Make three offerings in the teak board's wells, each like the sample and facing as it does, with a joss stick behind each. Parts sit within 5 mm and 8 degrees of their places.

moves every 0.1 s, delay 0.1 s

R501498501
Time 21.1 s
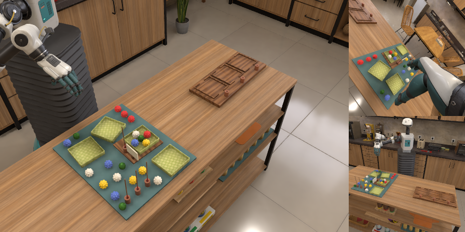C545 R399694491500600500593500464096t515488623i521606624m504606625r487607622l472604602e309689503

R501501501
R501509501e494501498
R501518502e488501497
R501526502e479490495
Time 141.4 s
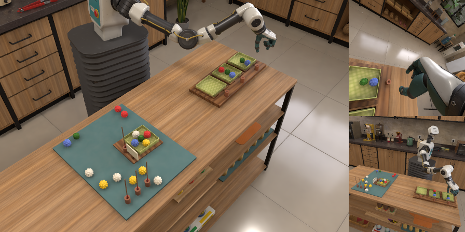C545 R612728604499600500592501538027t515517624i515576625m506544574r490541566l478539559e517710601

hold
B499500498
B497498491
B494496481
B490493470
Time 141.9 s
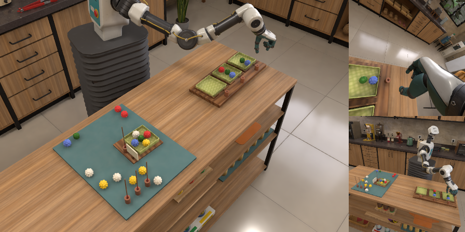C545 R611728601500600500593501537027t515517624i515576625m506544574r490541566l478539559e516710599

B486492460
B483490451
B480489441
B477487434
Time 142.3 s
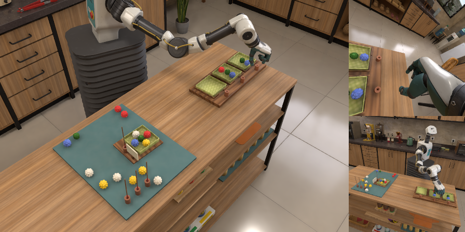C545 R598728570500600500597501525027t515517624i515576625m506544574r490541566l478539559e505710582

B475486429
B473485424
B472485420
B471485417
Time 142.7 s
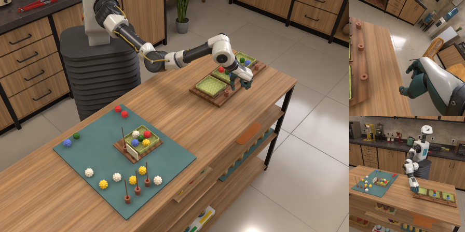C545 R568728523499600500600501504027t515517624i515576625m506544574r490541566l478539559e481710555

B471484415
B471484416
B471484418
B472485422
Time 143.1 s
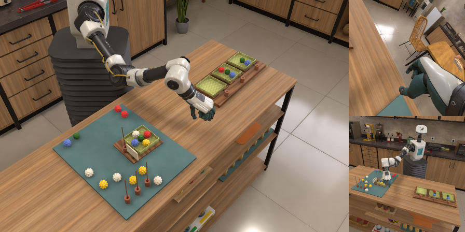C545 R522728478500600500598500480027t515517624i515576625m506544574r490541566l478539559e446710530

B474486427
B477487433
B479488438
B482490447
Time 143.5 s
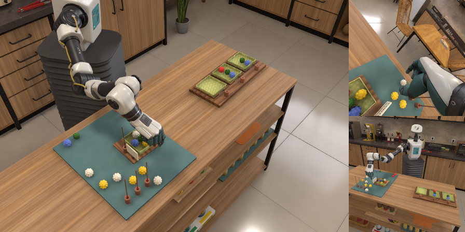C545 R474728449500600500592500460027t515517624i515576625m506544574r490541566l478539559e410710516

B485491455
B488493465
B492495476
B496498487
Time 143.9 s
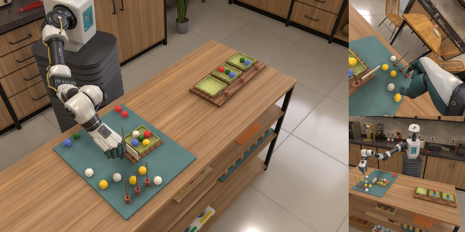C545 R444728437500600500586500449027t515517624i515576625m506544574r490541566l478539559e386710511

hold
hold
hold
hold
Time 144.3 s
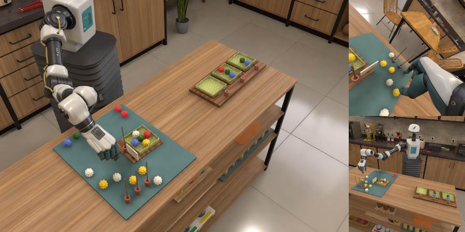C545 R441728436500600500585501448027t515517624i515576625m506544574r490541566l478539559e382710511

hold
hold
hold
hold
R505506503
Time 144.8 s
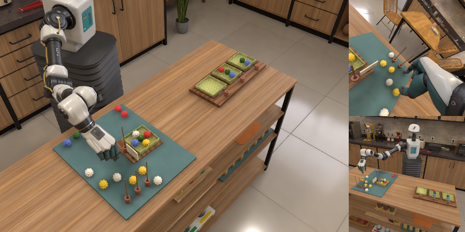C545 R441728436500600500585500448027t515517624i515576625m506544574r490541566l478539559e382710510

R509516503
R508527503
R504534502
R500536502
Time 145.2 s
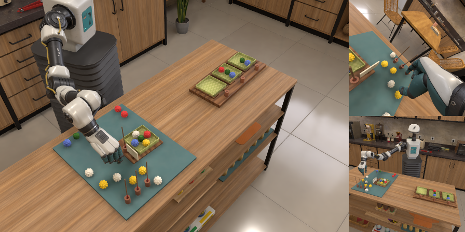C545 R444734436500600500585500448027t515517624i515576625m506544574r490541566l478539559e383713512

R499532502
R499526502
R499519502
R499511502
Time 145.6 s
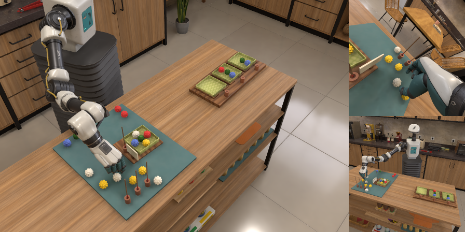C545 R444749436500600500585501448027t515517624i515576625m506544574r490541566l478539559e381718514

R499506502
hold
hold
hold
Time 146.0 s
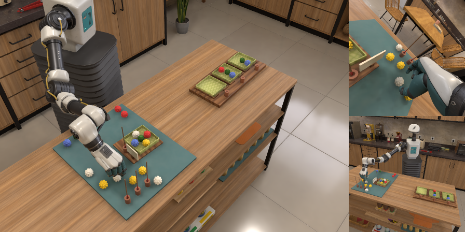C545 R444753436500600500585500448027t515517624i515576625m506544574r490541566l478539559e381719514

R499513502500499499500t500505500i500496500
R499526502
R499524502t500505500i500496500
R499510502499500500500t500504500i500496500
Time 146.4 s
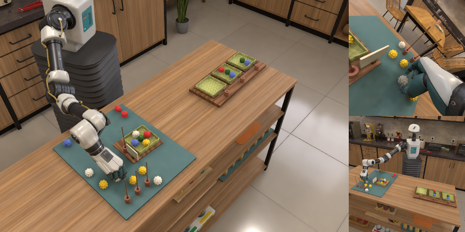C545 R444760437500600501586500449022t515521624i515573625m506544574r490541566l478539559e381721515

R499502502t500504500
R499499502t500504500i500496500
Rt500504500
Rt500501500i500500501
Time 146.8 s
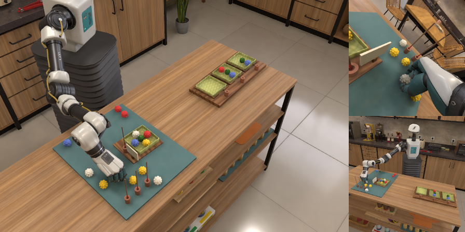C545 R444762437500600500586500449016t515525625i515570625m506544574r490541566l478539559e380722516

Rt500505499i500496499m500500499r500500499l501500499
Rt500506498i501493498m500500497r500500497l501500497
R499497502t500508498i501491498
R499492502m500500497r500500497l500500497
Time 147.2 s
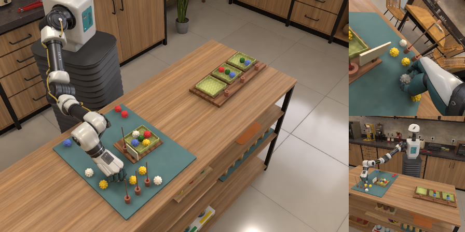C545 R444762437500600500586500449015t515527624i515568625m506544572r490541564l479539557e380722516

R499485502m500500497r500500497
R499476501m500500497l500501498
R500469502500501500500m500500497r500500497l501501498
R506462504500504500500
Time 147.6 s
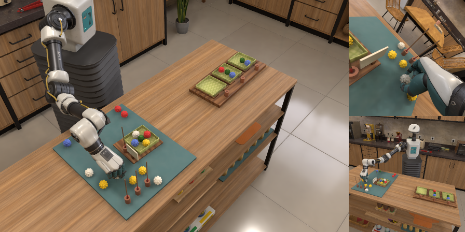C545 R444756436500600500586500448014t515527624i515568625m507544568r490541561l479540555e380721515

R513460508500508500500i501494499m500500497r500501498l500501498
R522468512500513500500
R527478514500517500500
R531484515500519500500m500501499r500501499
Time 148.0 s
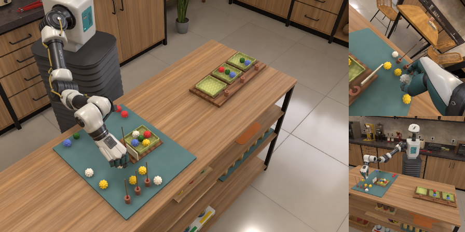C545 R450742439500600500578500437014t515527624i516568625m507544565r490541558l479541552e385719515

R532487514500520500500
R531489514500520500500
R531491515500519500500
R529493514499518500500
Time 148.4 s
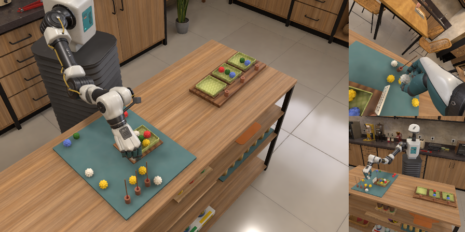C545 R464738445501600500557500418014t515527624i516568625m507545564r490542558l479541552e401719522

R526495513499516501500
R521496511500514501500
R516497508500510500500
R508498505499505500500
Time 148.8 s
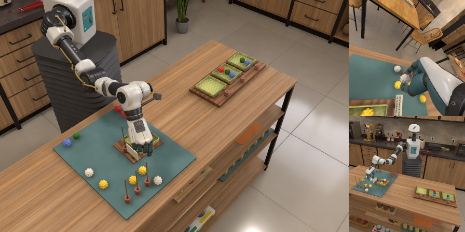C545 R474736449500600500538500407014t515527624i516568625m507545564r490542558l479541552e414715529

R502498503499502500500
hold
hold
hold
B501505507
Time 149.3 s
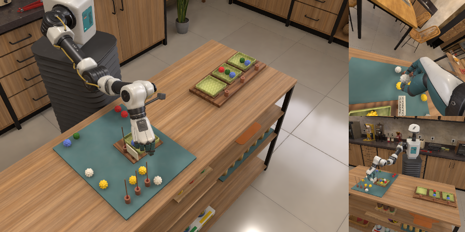C545 R476737450500600500535500406014t515527624i516568625m507545564r490542558l479541552e417714530

B503513518
Rt501506499i500493498 B506523531
B508533544
B509542555
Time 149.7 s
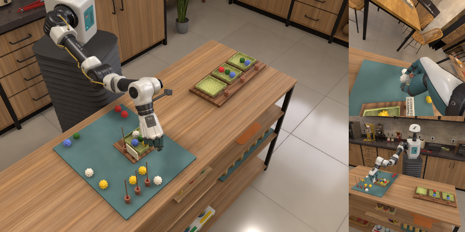C545 R486737458500600500539500408014t515527624i515568625m507545564r490542558l479541552e425714537

B509548564
B510553571
B511557577
B511559580
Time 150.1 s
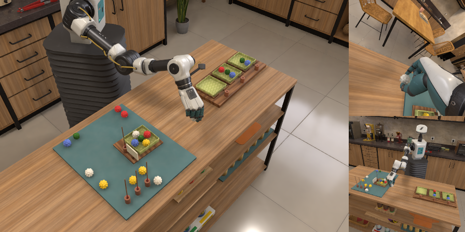C545 R526737499500600500555500416015t516527624i515568625m507545564r490542558l479541552e451714564

B511559579
B511558578
B510553572
B509549566
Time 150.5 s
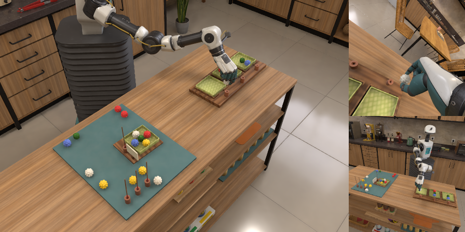C545 R566736560500600499573500431015t516527624i515568625m507545564r490542558l479541552e477714606

B508543558
B507535547
B506525535
B504516522
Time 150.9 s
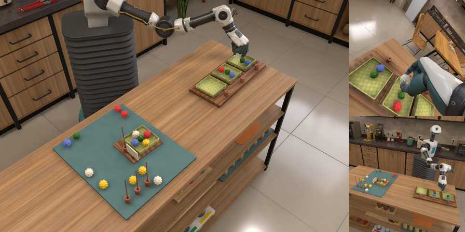C545 R584736610500600499583500445015t516527624i515568625m507545564r490542558l479541552e489714639

hold
hold
hold
hold
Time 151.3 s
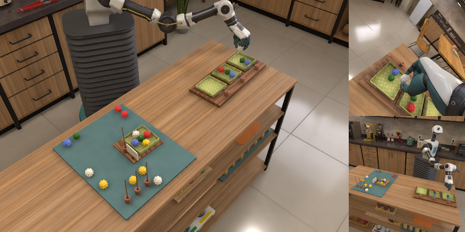C545 R587736621500600499585500448015t516527624i515568625m507545564r490542558l479541552e491714647

Rt499507499
hold
hold
hold
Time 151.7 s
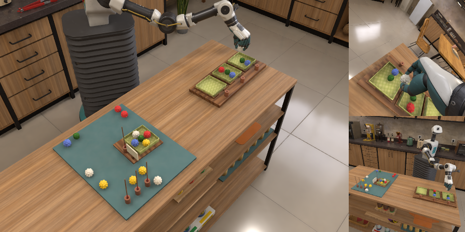C545 R588737621500600500585500448015t515527624i515568625m507545564r490542558l479541552e491714648

R498499499
R498507495
R497517492
R497528493
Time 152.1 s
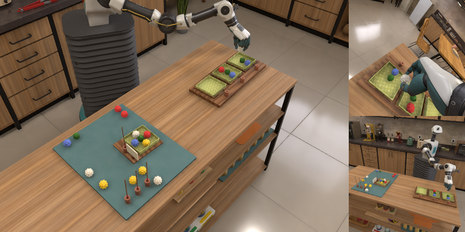C545 R587738620500600500585500448015t515527625i515568625m507545564r490542558l479541552e491714647

R498534497
R498533500
R498526501
R499517501
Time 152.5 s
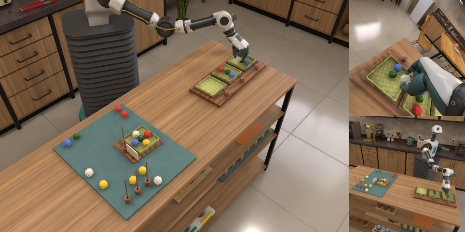C545 R587751618500600500585500448015t515527625i515568625m507545564r490542558l479541552e488720646

R499511501
R498505501
R498502501
hold
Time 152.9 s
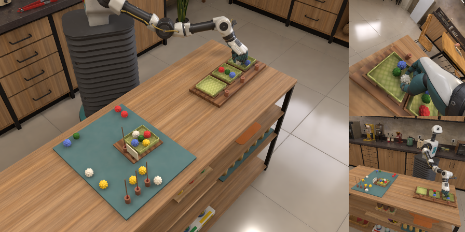C545 R587758618500600500585500448015t515527625i515568625m507545564r490542558l479541552e488722646

hold
R498498500
hold
Rt500505499i501495499
R499498501t500502500i500498500
R499499501t500499500i500501500
Rt500497500i500503500
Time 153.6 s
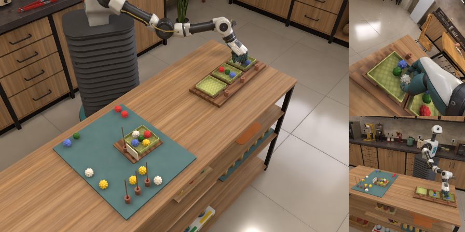C545 R587758618500600500585500448015t515526625i515568625m507545564r490542558l479541552e488722646

R498497501t500495500i500505500
R498494501t500491500i500508500m500499504r500498503l500498502
R498489501t500493499i500505500m500500506r500497504l501498503
R498481500m500500506r500499506l500499505
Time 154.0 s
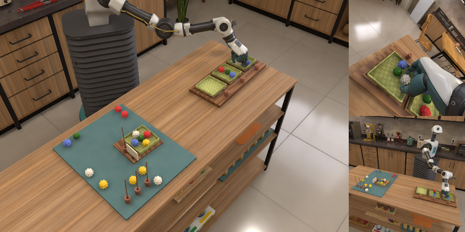C545 R587758618500600500585500448023t515521625i515574625m507544565r490541558l478541553e488722646

R498472500t500499500m500500505l500500504
R498462501m500499504r500501503
R498455501r500500502l500500502
R499449501
